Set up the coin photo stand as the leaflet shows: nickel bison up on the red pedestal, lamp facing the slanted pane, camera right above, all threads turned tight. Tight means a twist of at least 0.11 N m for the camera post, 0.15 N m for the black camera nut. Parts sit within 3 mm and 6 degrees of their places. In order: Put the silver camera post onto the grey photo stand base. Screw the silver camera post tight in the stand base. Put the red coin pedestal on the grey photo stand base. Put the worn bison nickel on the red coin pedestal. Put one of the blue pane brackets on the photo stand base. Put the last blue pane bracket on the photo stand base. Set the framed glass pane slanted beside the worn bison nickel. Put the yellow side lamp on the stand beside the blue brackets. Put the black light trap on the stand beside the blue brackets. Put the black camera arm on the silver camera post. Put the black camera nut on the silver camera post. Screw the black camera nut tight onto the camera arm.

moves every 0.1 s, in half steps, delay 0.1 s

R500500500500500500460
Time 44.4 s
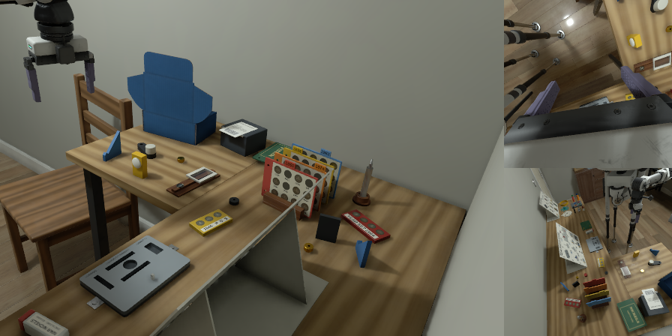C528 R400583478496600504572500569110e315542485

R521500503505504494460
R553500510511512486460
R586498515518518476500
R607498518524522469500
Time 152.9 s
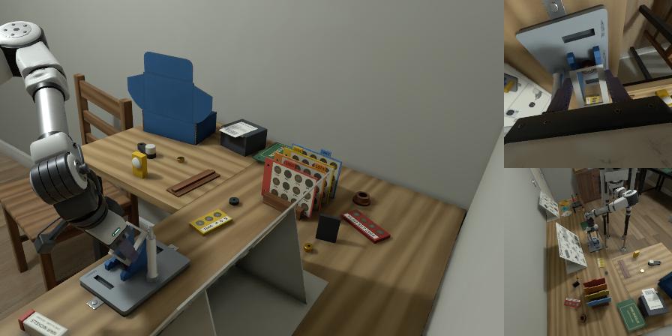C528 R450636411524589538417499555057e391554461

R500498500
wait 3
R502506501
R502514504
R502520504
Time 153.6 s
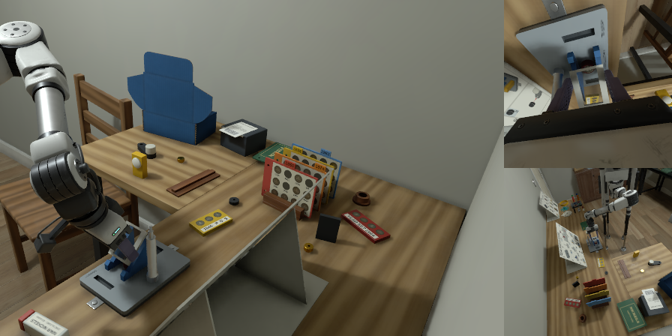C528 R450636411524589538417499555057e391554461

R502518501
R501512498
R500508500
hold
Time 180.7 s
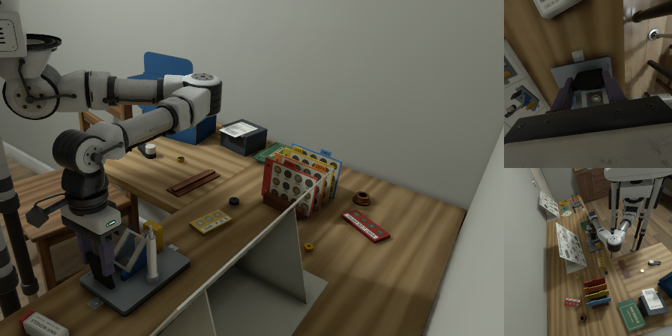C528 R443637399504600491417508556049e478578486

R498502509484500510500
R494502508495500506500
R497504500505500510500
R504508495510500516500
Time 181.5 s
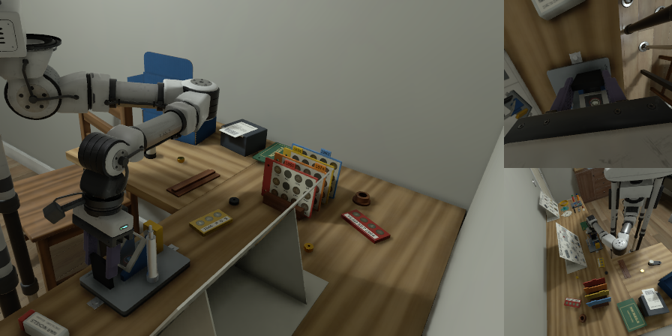C528 R443639399492599489417500555049e476583491

R501504498500500500512
hold
hold
hold
hold
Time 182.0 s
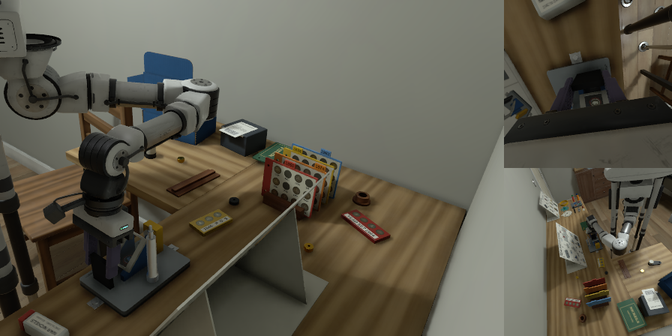C528 R443639399492599489417500555054e477583491

hold
hold
hold
hold
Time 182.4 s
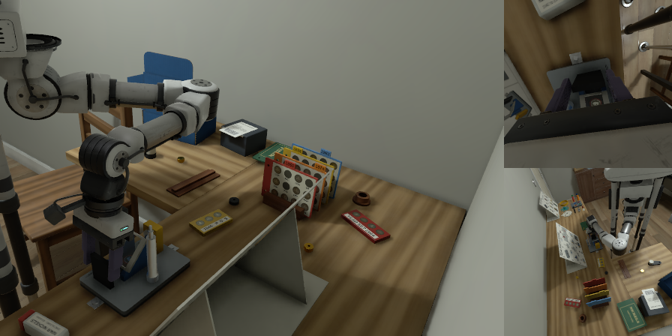C528 R443640399492599489417500555061e477583491

hold
hold
R501468508
R505436522502494501497e494476519
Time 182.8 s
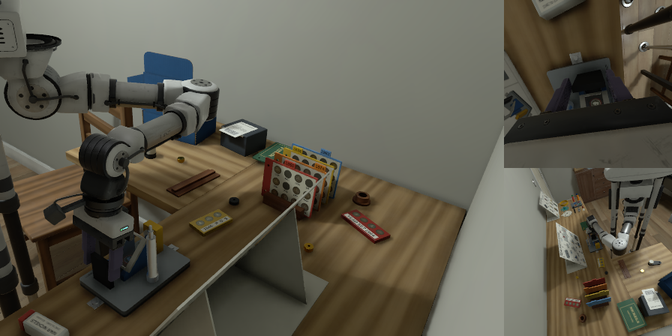C528 R443638400492599489417500555061e476582492

R510430547506468505500
R510442572511440509500
R510452587512424510500
R508460593515422510500
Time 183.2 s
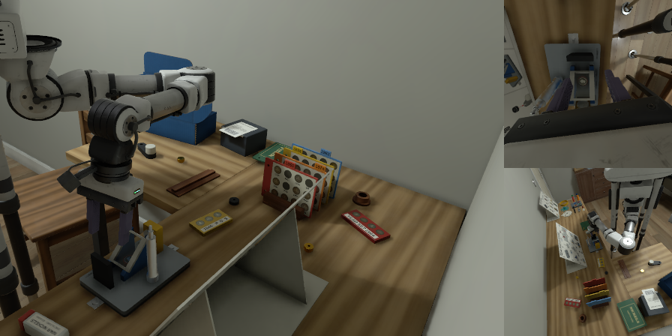C528 R445624413491599491403493522058e471575505

R508466596516420509500
R508468596516420509500
R508468596515422507500
R509468597516422506500
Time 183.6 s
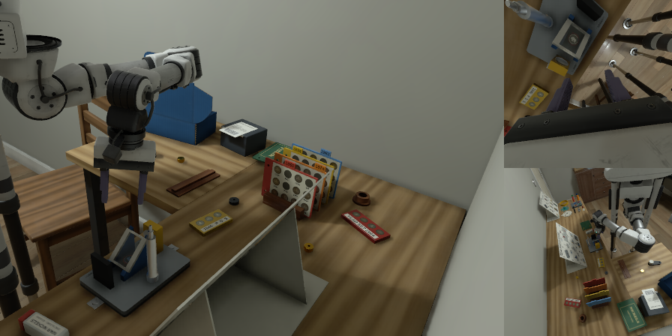C528 R446618430489599496405488471058e462570520

R509470597517420504500
R508470596517420504500e406464570
R508472596516422503500e400468562
R505478599517422501500e393470558
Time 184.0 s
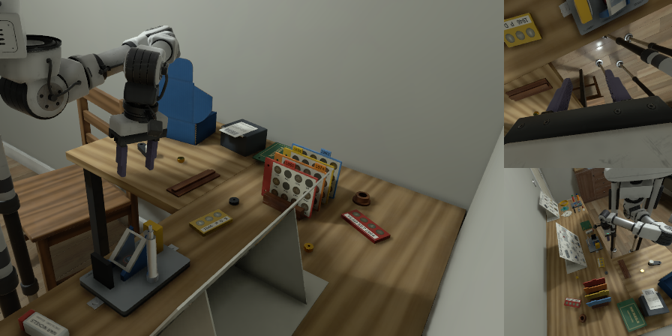C528 R448611451488599500437492423058e443562538

R501484601518422500500e386466550
R497488600518422500500
R494494600518422500500
R490502599517422499500
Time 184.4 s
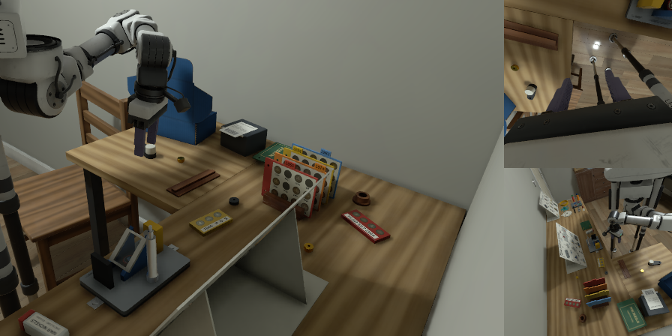C528 R448608472486599505489503401058e419556549

R484508599518424497500
R482514598520424496500
R479522595521424494500e396486499
R476526593521422494500e403490494
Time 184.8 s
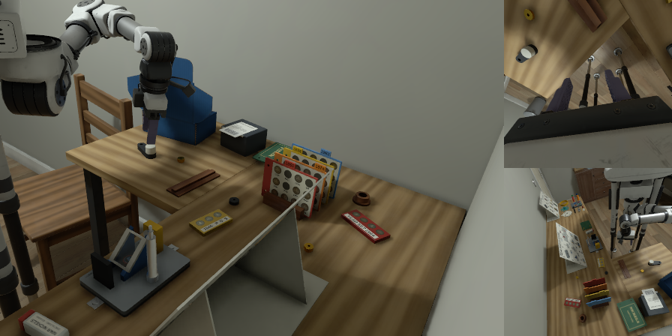C528 R444610492484598509544515412058e394551552

R474530593521422494500
R472532592521424491500
R472534589521424491500
R472534589522424490500
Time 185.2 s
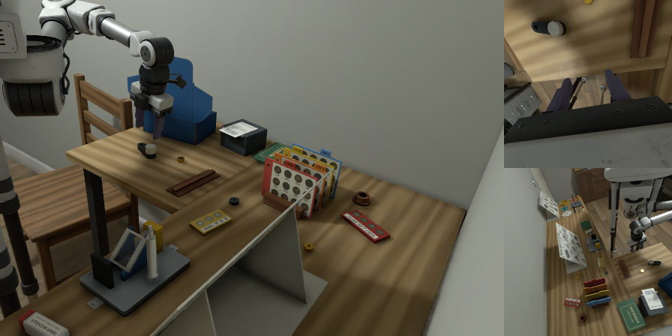C528 R438617512482597514585522452058e374549550

R473536590522424490500
R473536590522424487500e445506485
R472538589522424487500e451512487
R472540586522426487500
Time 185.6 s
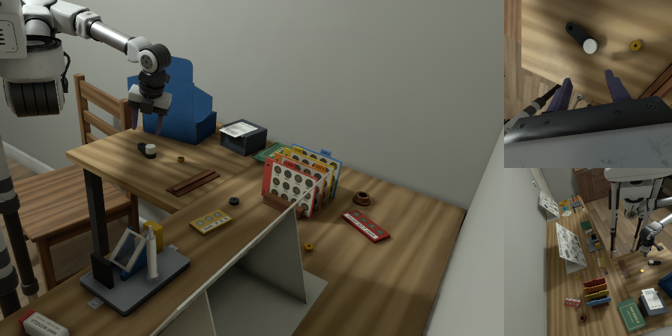C528 R431626533480596519597517516058e358549546

R474546583523426485500
R475550576521430484500
R479558556515450489500
R484558531508474494500
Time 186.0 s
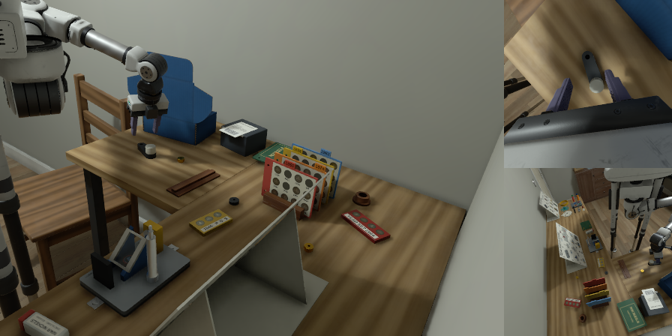C528 R426635547479595523581504558058e353552544

R494540513504492498500
hold
hold
hold
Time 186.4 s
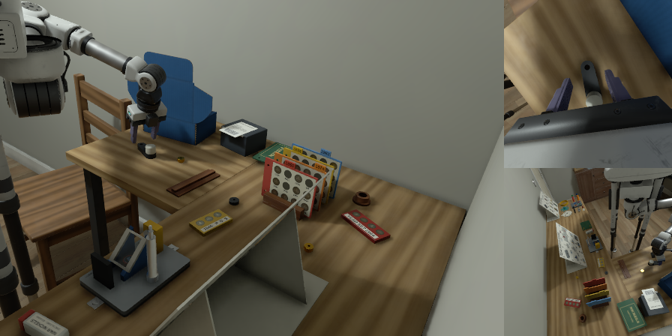C528 R424641550479595524577501563058e352556545

hold
R494522508500498500481
R486542517
R486546517
R491534511
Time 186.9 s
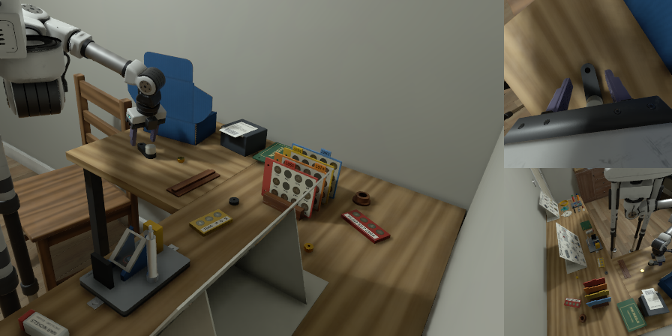C528 R423646552478595524577501564058e351559545

R496518505
R500506503501500498500
hold
R500500500500500500461
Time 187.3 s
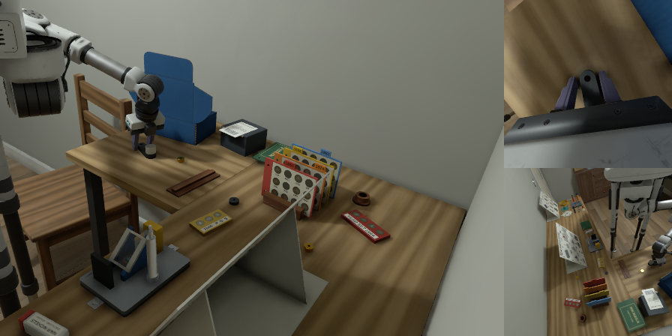C528 R422650553479595524577501564039e351561546

hold
hold
hold
R500498500
R500486500
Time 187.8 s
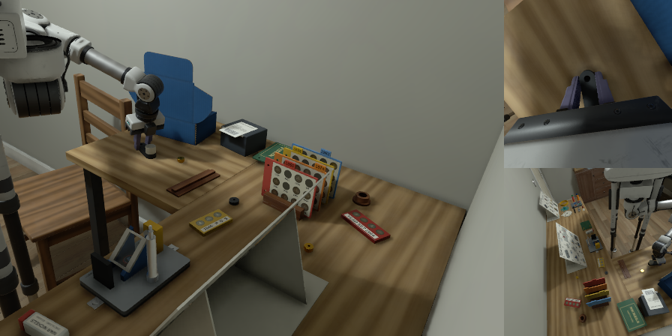C528 R422650553479595524577501564026e351561546

R500474500
R498460499
R498456499
R500470500
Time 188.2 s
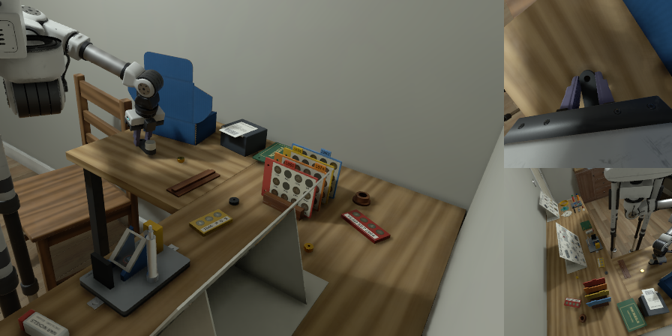C528 R422644553479595524577501564026e349557544

hold
hold
R500500500
hold
R510486495500504500500
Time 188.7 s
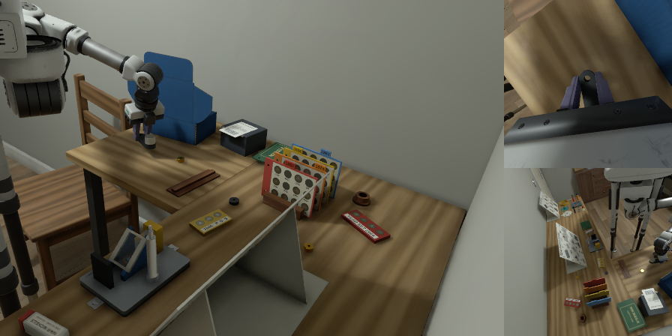C528 R422642553479595524577501564026e349556544

R524460487502512501500
R550444472505526504500
R577444458509542505500
R597452448509552505500
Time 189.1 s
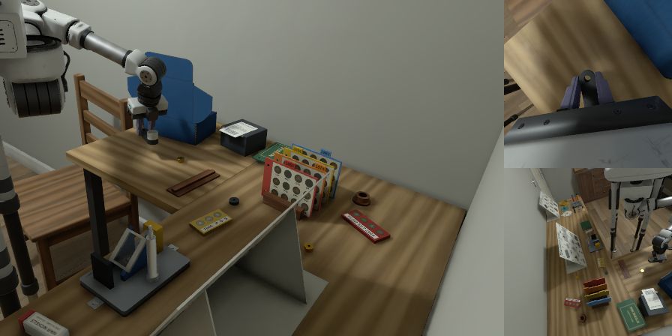C528 R427635550480594527582501557026e354552545

R606456443509556505500
R606456440510556503500e600506527
R606458437510556501500e597522525
R602460432508554499500e598508515
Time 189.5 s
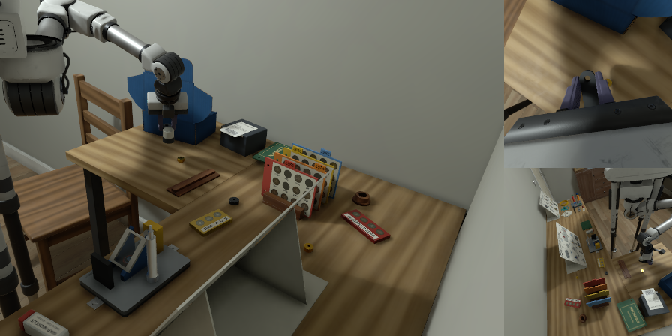C528 R449625539490591540598501521026e374548550

R599462427508554499500e598486502
R592464416507554498500e596482492
R586466408507554498500e594484488
R579466401505556497500e588484483
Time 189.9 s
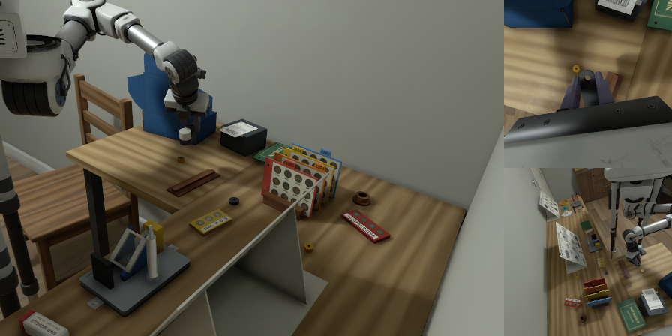C528 R470617523508588546598501482026e395547551

R571470395503556497500
R563472388501556498500e585518486
R554476383501554498500e590532484
R548480378498554499500e586522476
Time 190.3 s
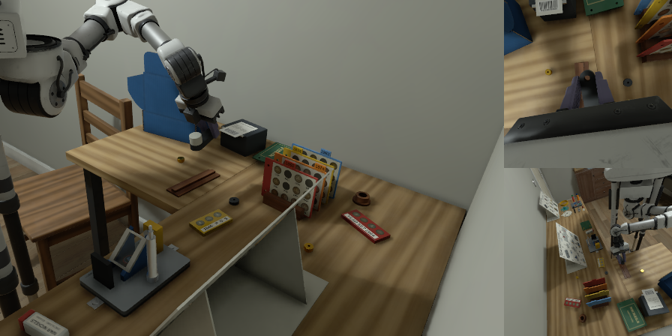C528 R485610502527587542583501444026e414546547

R541480375498556499500
R529480373499556502500
R519484369497554503500
R506486369496554505500
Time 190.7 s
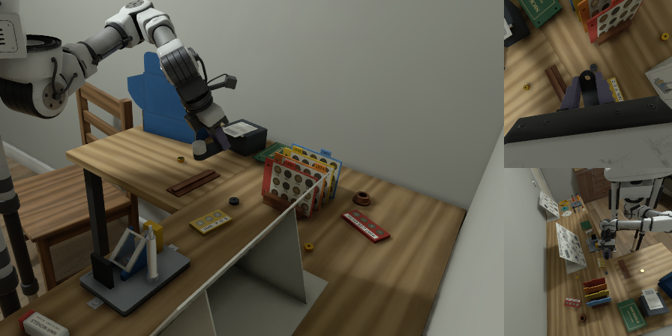C528 R494605472542587526550501414026e436547538

R494488369496556505500
R478490371496556507500
R463494374498554509500
R448498379499554510500
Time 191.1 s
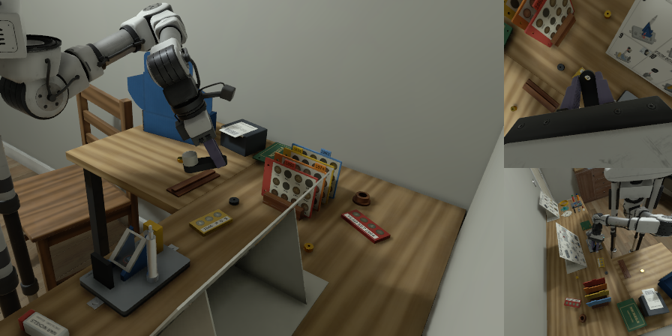C528 R493603448545589509518501402026e446547530

R434502386499554510500
R426504393501556511500e555512442
R421508396502556513500
R423512406502552513500
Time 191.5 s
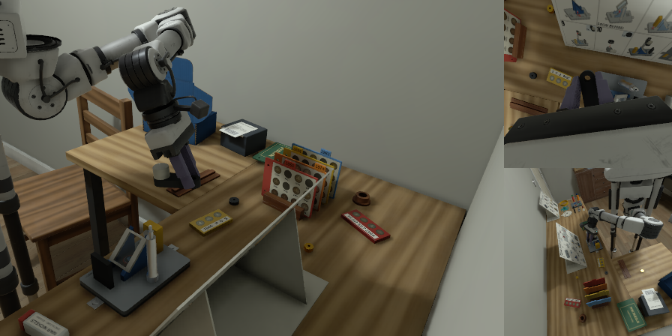C528 R480603423538592492478501402026e458548518

R432518416504546511500
R451526440504536508500
R473536470502520504500
R489534491500508503500
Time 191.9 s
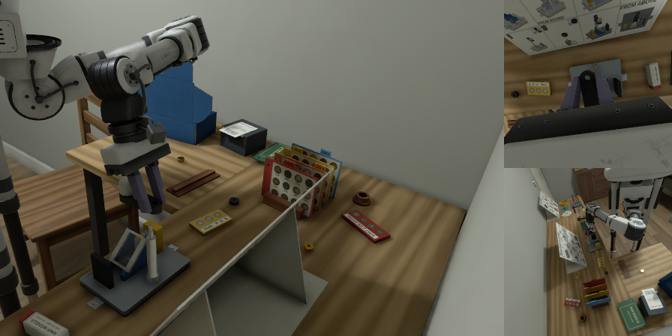C528 R466608405527595484445501416026e468551503

R497518497
R500504500500500500500
hold
hold
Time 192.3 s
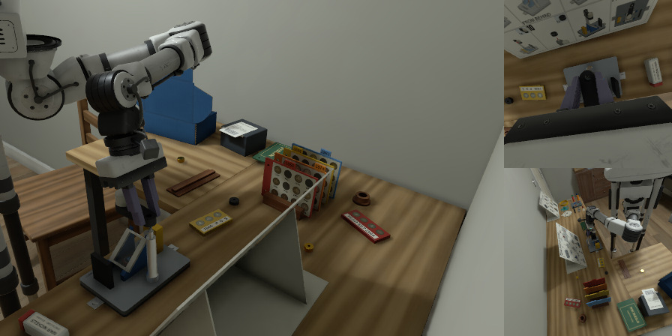C528 R465612404526595483444501417026e469552503

R503504500507498495500
R504510501513496490500
R503516500513496490500
R500518500510498495500
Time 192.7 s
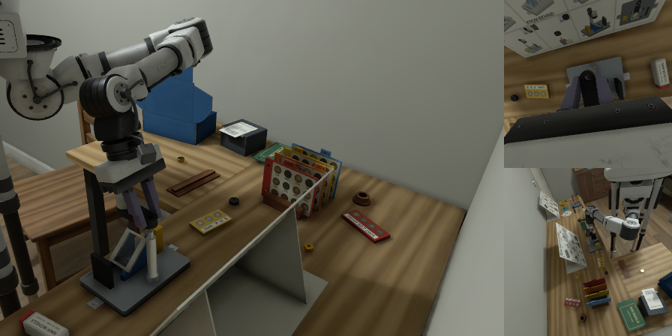C528 R466613405530595489446508416026e469549499

R498518499505500497500
R497518497
R500512503
R505506507499500502500
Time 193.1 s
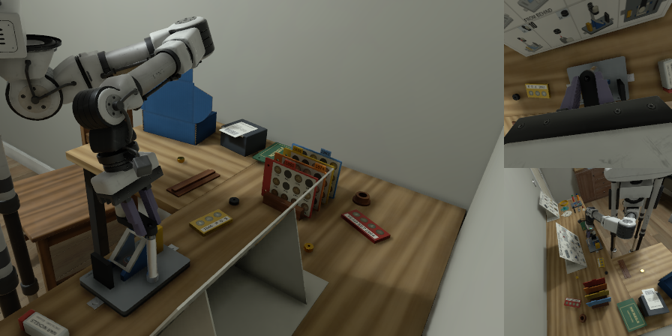C528 R466617405532594493446512417026e471548495

R506506505491500508500
R505508504482500511500
R502514501485498508500
R501520498
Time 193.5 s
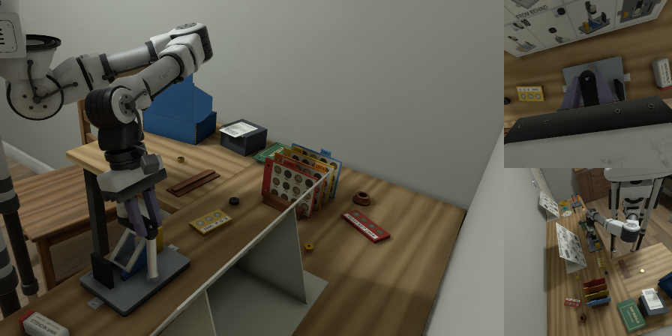C528 R466619405526595483446500416026e470554502

R501516498
hold
hold
R502504501500500500512
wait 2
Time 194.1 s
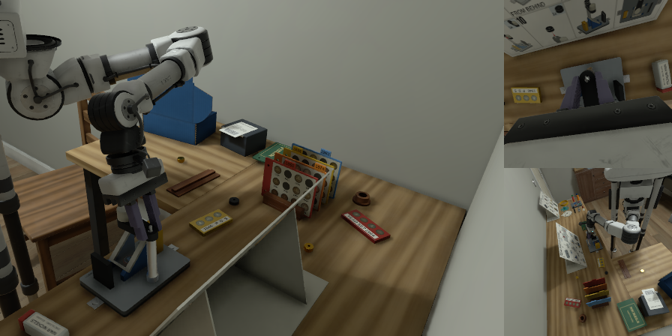C528 R466620405527595484446501416026e470555502

hold
hold
hold
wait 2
R495472512500500500522
